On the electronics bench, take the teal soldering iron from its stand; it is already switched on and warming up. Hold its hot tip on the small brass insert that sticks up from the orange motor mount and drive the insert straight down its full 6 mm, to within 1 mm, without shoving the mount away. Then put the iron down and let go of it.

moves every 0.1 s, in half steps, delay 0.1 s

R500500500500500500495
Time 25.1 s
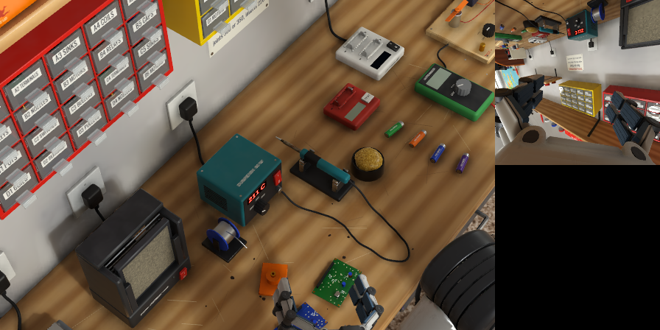C552 R516790406476507597408467479120e556709360

R502502508496504500500
R505506522490508499492
R509510544482516499500
R514514561476522501496
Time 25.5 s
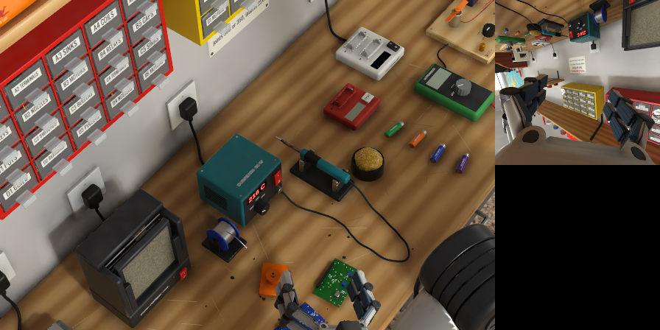C552 R517791411481513597407467486111e555707364

R516518575468528504500
R521522585462534506495
R521522589459538510500
R521522587459540512496
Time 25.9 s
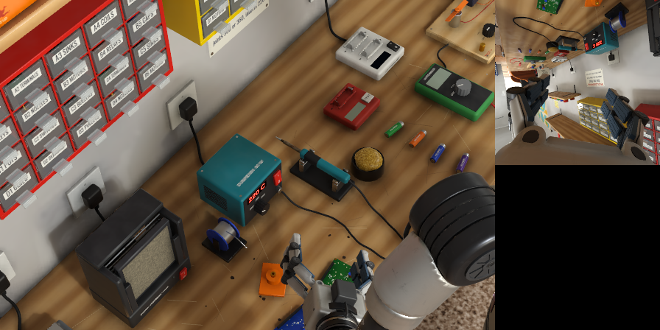C552 R521795427501536593409462516104e553698379

R521522581461540516500
R520522577461538520496
R518522577463538522500
R518522575465538524495
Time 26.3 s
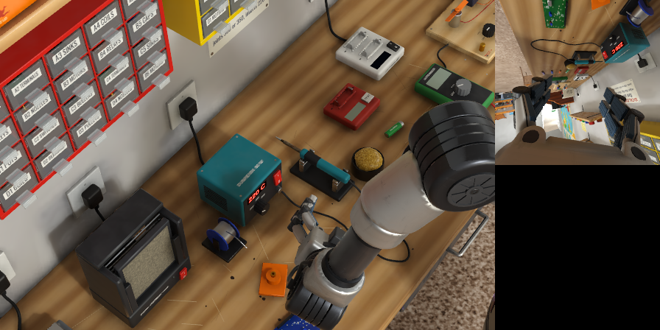C552 R525800443518561577423460550098e554690398

R518522573467540526500
R520522571468540528495
R518522571470540530500
R518524571472538532496
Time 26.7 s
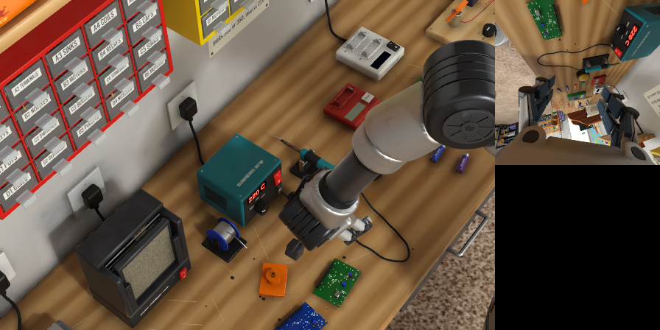C552 R529805457523580555448462577090e558685415

R516524569474538534500
R518524567476540535496
R516524565478540537500
R516526565480540539496
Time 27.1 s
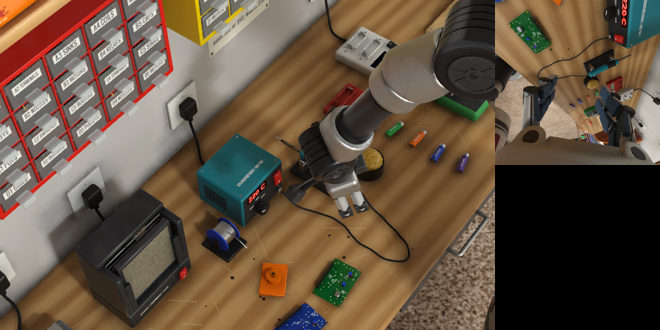C552 R532810471515592535481468593083e565682431

R514526565484538539500
R512526561486538539496
R511528557488538541500
R509528558488538541496
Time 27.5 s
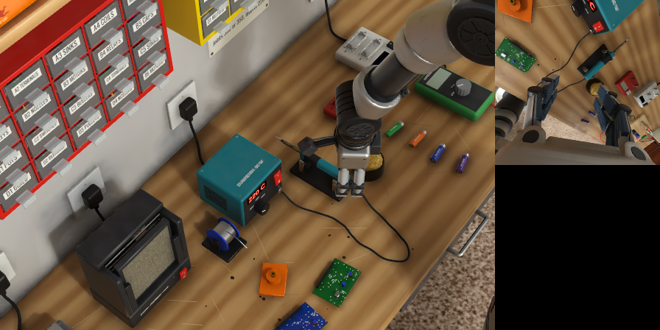C552 R535815483496597524515477596076e572683444

R507530556492538543500
R503532554494538542496
R501534546496536542500
R498534542500534540495
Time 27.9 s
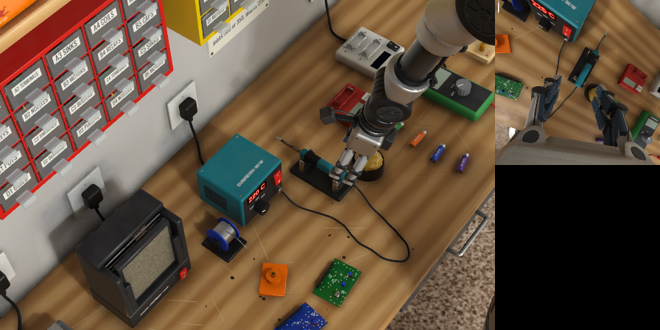C552 R536822494474594523544491589069e576687455

R494530534504530536500
R491526525506524528496
R491520515505516520500
R492514508505510514500
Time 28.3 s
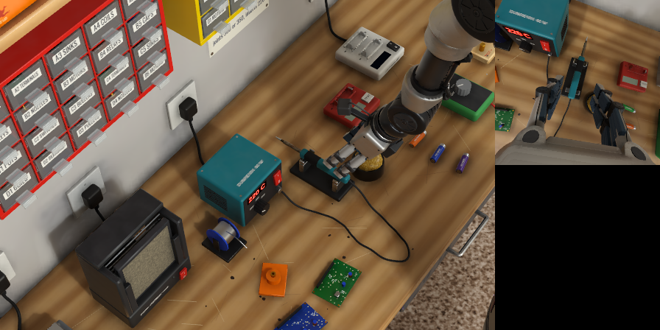C552 R534827500460586532560499580062e576694461

R496508504502506508500
hold
hold
R498502500500500500496
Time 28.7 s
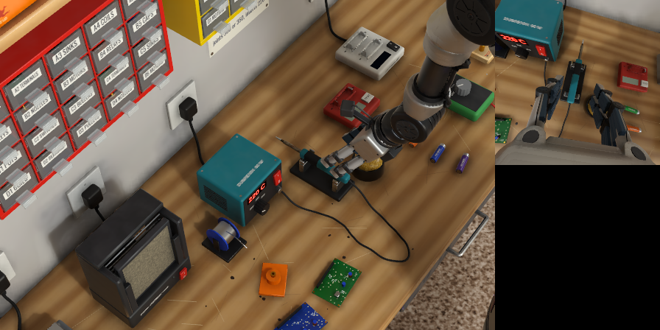C552 R534828500458584534563500578062e575695462

R492514502
R484526507500500500491
R475542511
R469550514500500500491
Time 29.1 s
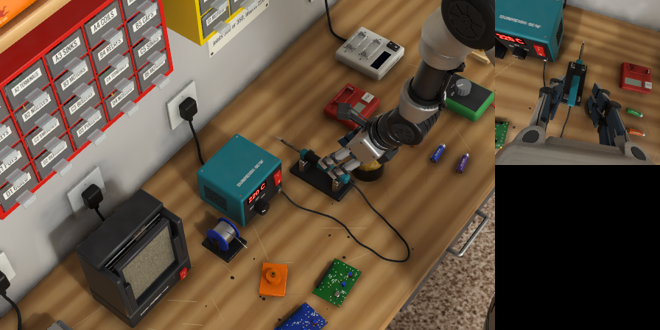C552 R531833502458584534563500578052e573700464

R469554516
R471552518500500500491
R477542515
R483530511
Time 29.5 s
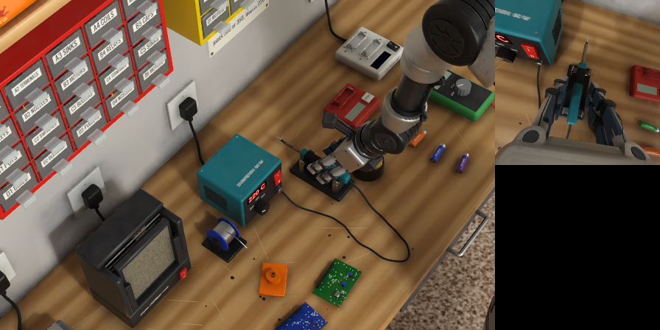C552 R525843505458584534563500578039e569711466

R492514504
hold
R500500500
R500500500502500500460
hold
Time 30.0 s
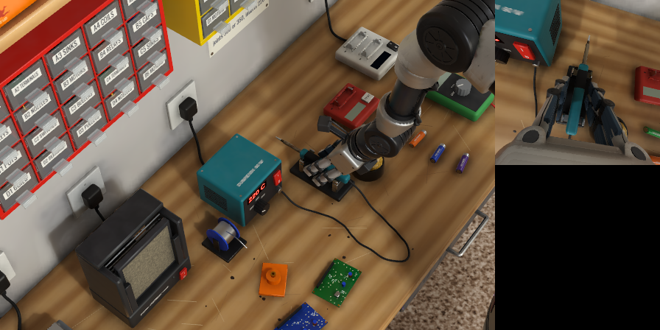C552 R524845506458584534563500578040e568713466

R500500500
hold
hold
hold
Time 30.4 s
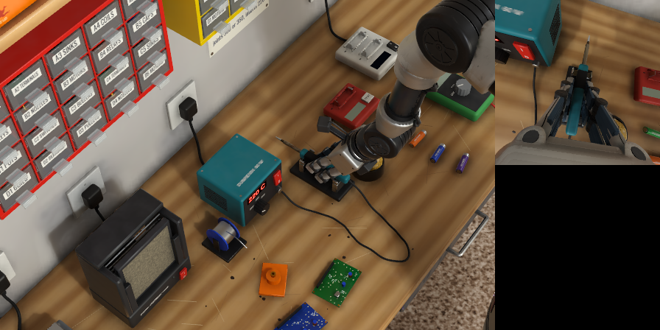C552 R524845506458584535563499578018e568713466

hold
hold
hold
hold
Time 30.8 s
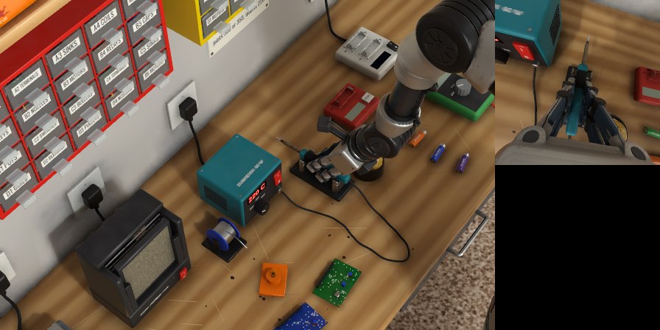C552 R524845506458584535563499578017e568713466

R502482498500500502500
R504460496
R506434492502490496500
R507418486503478488500
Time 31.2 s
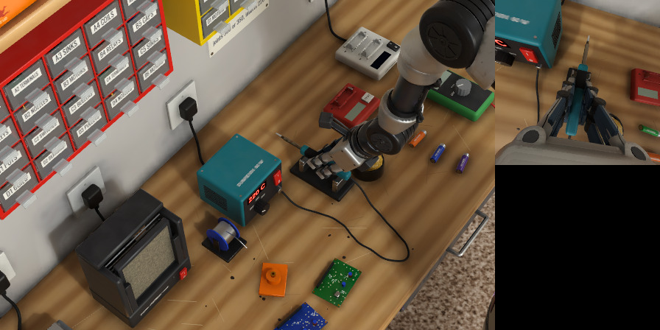C552 R525838505457584534561499579017e570706465

R505408478507466482500
R504408468511456475500
R502414458512450473500
R497426452512450471500
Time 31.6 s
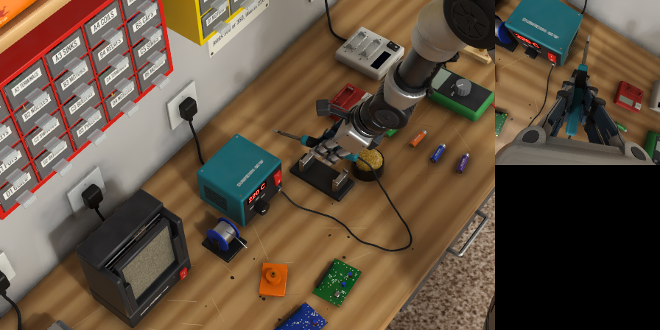C552 R526820499462588528536486592017e575689456

R493438452514452471500
R489446451516452471500
R485454447516450471500
R483462445518452473500
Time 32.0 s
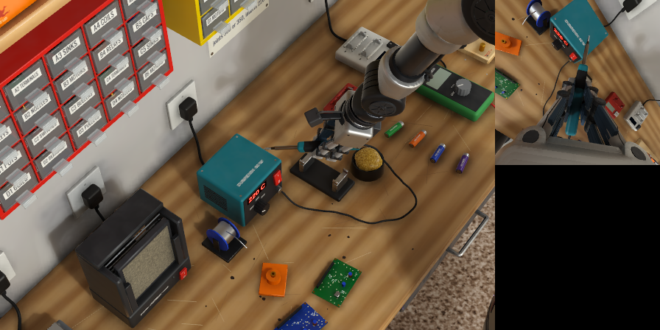C552 R524809489470592526500472596017e576680445

R481470443518452473500
R479474445520454473500
R475478445520454473500
R473482445521454475500
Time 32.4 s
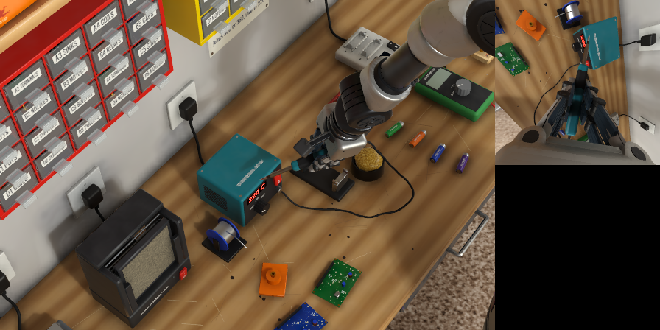C552 R519803478479593531463463586017e574676435

R471486446523454475500
R469490448525454475500
R467494450525454475500
R467496452525456477500
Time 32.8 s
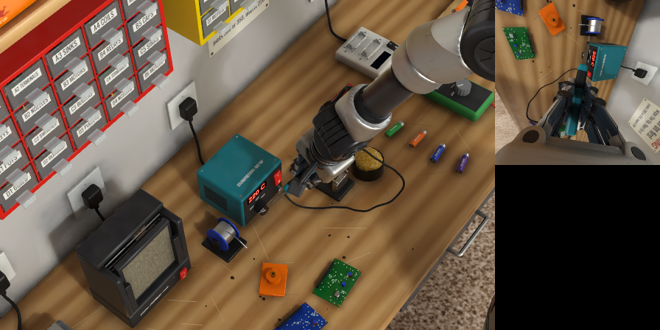C552 R513801468484590540432461562017e569676426

R467500452527456476500
R467502452529456476500
R465506454531458476500
R466510458531458478500
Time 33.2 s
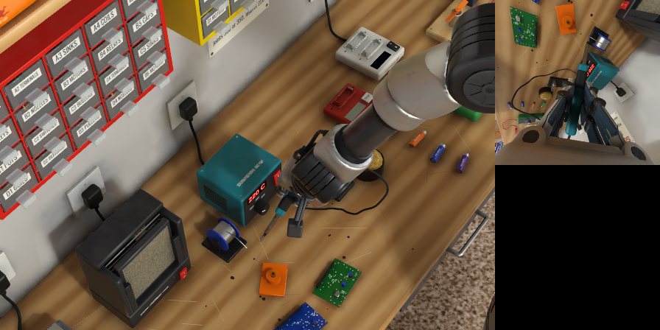C552 R506801458485584553412465531017e562680416

R464512460533458478500
R466514462535460478500
R468518464535460478500
R468520470535462480500
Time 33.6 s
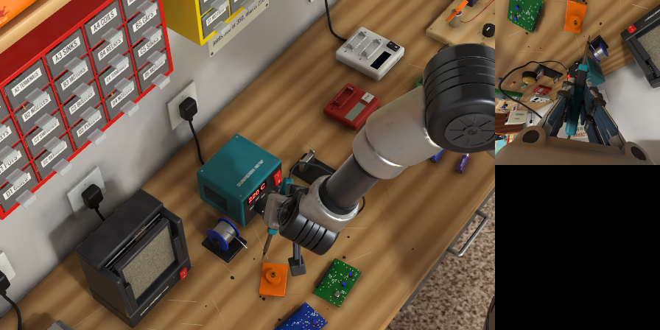C552 R499804451481572566403477497017e555688407

R473522476537464480500
R477522479535466482500
R481524483531470484500
R485524487525476487500
